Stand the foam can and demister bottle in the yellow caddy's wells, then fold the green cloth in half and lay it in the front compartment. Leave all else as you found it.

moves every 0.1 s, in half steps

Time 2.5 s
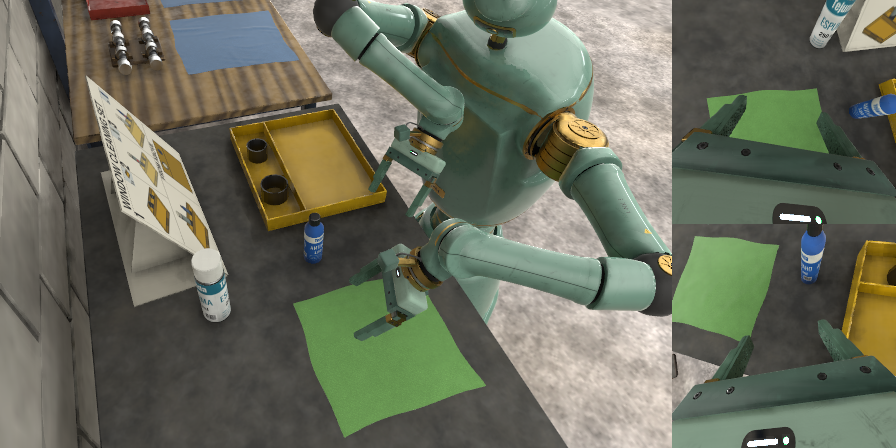C548 R541686429457579455428501570091e510613489 L521685362436577498496500600099e627643350

L500496502
hold
L500498502
hold
B501503495
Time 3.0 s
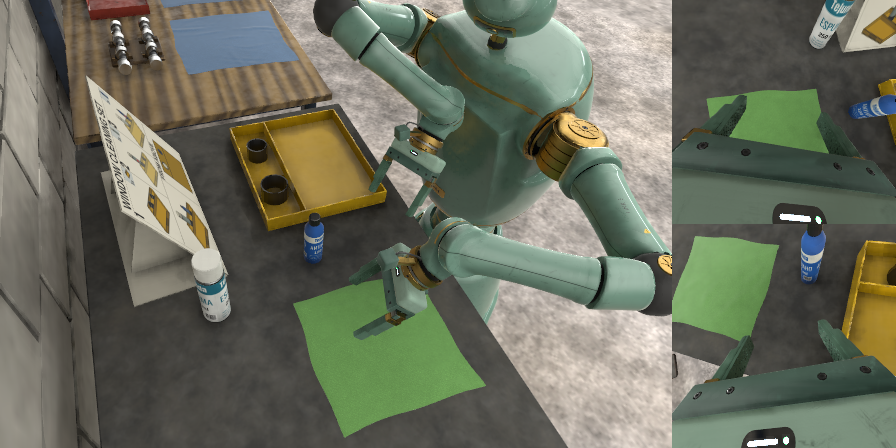C548 R541686429457579455428501570091e510613489 L520684362436576498496500600099e627642350

B503510483
B505520468
B508528453
B511534442
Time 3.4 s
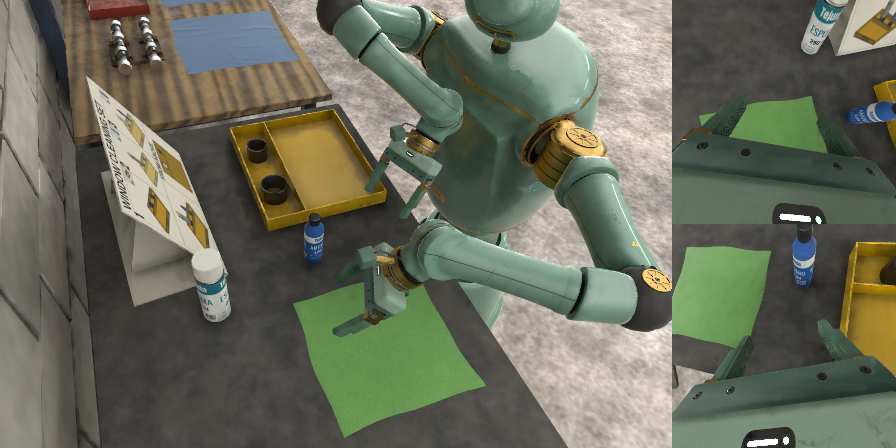C548 R537686428453578460435501576091e512613491 L511684364436576504506500600099e616642341

B513538436
B513540434
B512538436
B510534443
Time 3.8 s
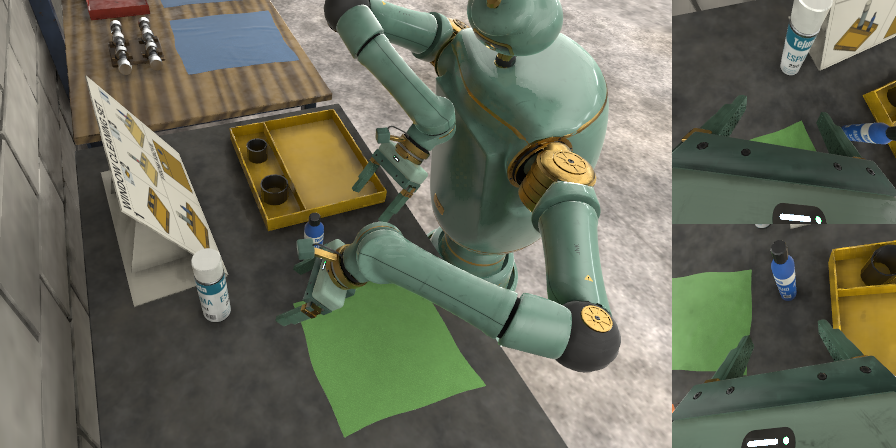C548 R529686427446579470452500588091e516613494 L489684369438577516525500597099e588642327

B508527455
B506519469
L502498502 B503509485
hold
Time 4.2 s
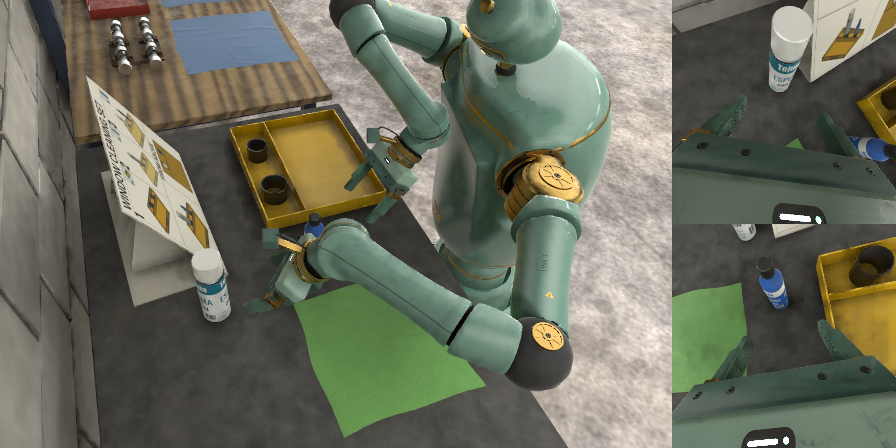C548 R524686427443579475460501592091e518613495 L479684373440577522535500594099e573642322

hold
hold
hold
R482508490 L482504506
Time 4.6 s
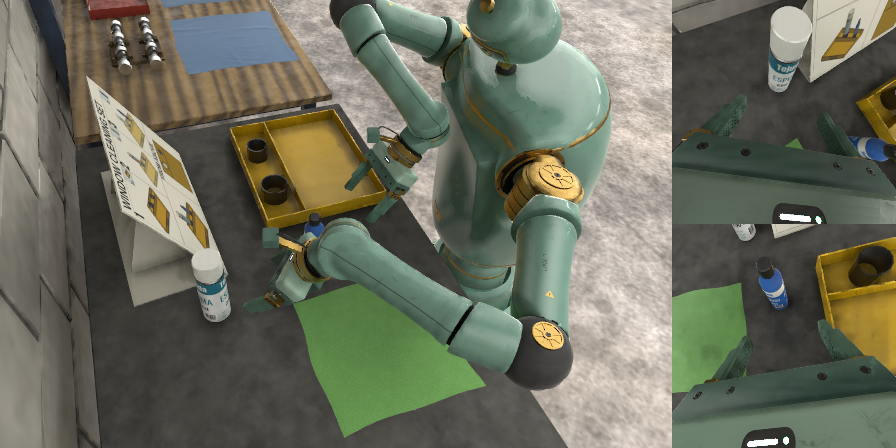C548 R524686427443579475461501592091e518613495 L479684374440577522535500594099e573642322

R462518481500500502500 L462508511
R444528473 L442516517
R433532463498498502500 L432518519e440498529
R429534461498498504500 L430518519e439490533
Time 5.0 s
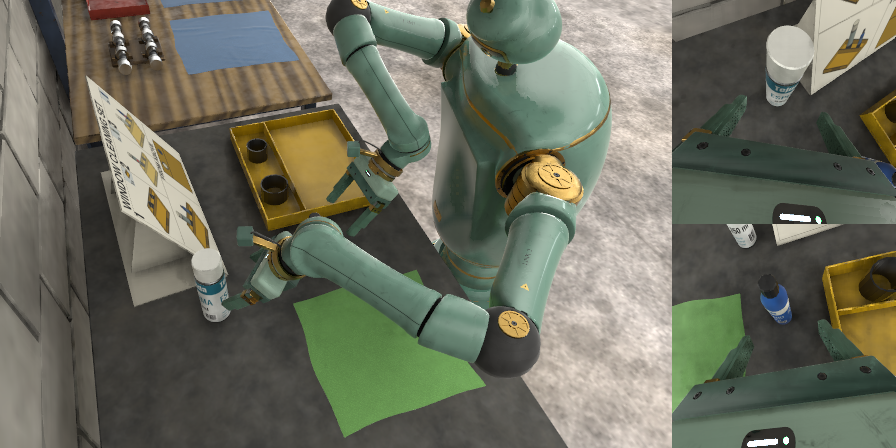C548 R512692421443578475460500592091e516619494 L468688377440577523535500594099e563643326

R433532465 L432516519e439484537
R444526469498498502500 L444514515e451482533
R456520477 L458508511e464484527
R468516484 L468504510e470480526
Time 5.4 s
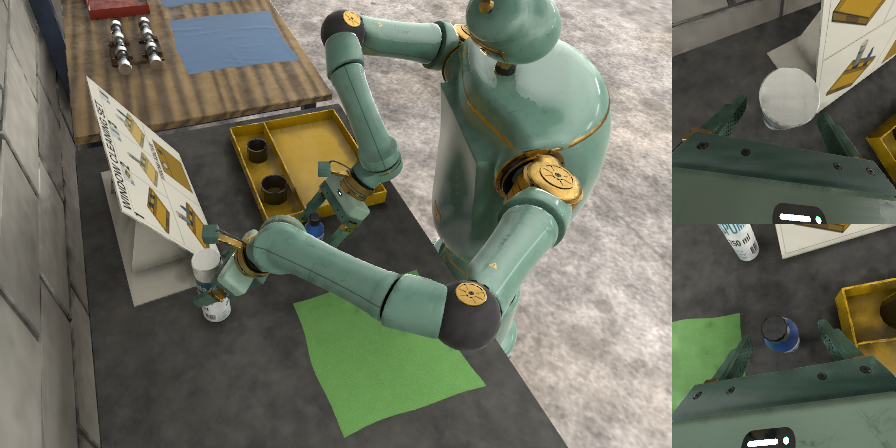C548 R499698415442577474459500591091e514626492 L455691380440577523535500594099e552639334

R476512486 L476506508e480480520
R486504492 L486502504
hold
hold
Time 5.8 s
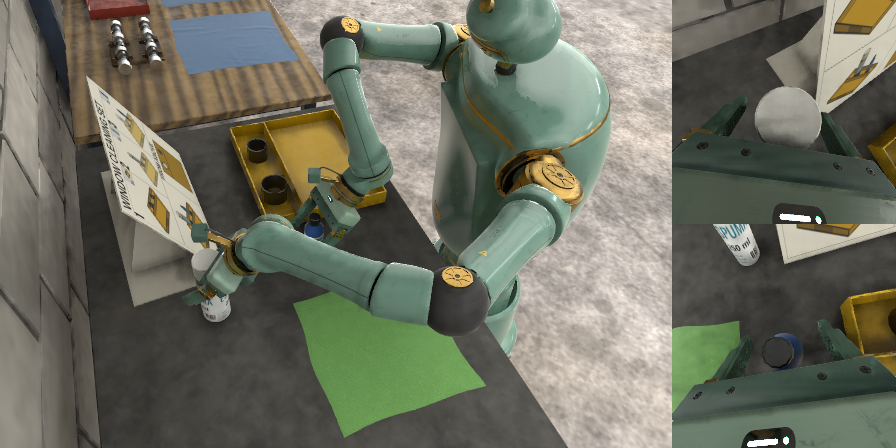C548 R496700413442577474459500591091e514628492 L451692381440577522535500594099e548637337

hold
R502500500500500500460 L500498500500498500460
R502500500500500500460 L500498500500498500460
R502498500500500500460 L502498500500500500460
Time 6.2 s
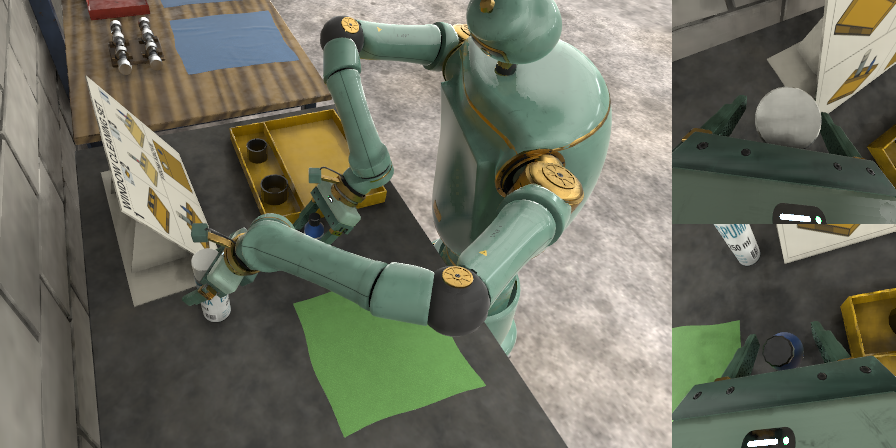C548 R496700413442577474459500591058e514628491 L451692381440577522534500594099e548637337

R500498500500500500460
R500498500500500502460
R502500500500500502490 L502500500500500500460
R502500500500500500490 L500500500500500500460
